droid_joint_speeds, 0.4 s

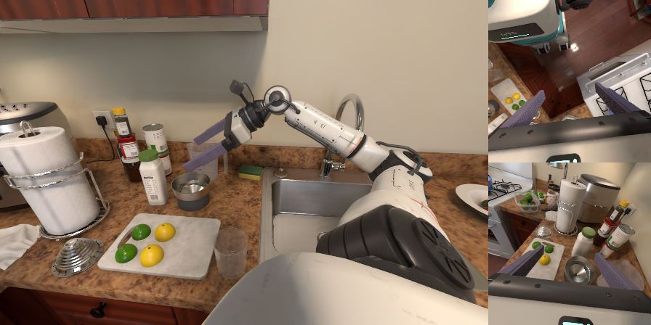R joints -56 71 79 109 -70 61 -31, 458 -464 1141, 76 35 -54, 47 -88 9, 128. L joints 164 28 -121 84 -30 109 -132, 332 170 1332, 0 0 -100, 0 100 0, 128. Torso joints 383. Base. Head -63 29. Camera 111 -81 1379, 40 -78 -48, -89 -45 0

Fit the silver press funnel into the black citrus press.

[-0.13, -0.01, 0.10, 0.01, -0.07, -0.01, -0.06, 0.00, 0.00, 0.00, 0.00, 0.01, 0.00, -0.01, 0.00, 0.00, 0.002, 0.000, 0.000, 0.000, 0.00, 0.00]
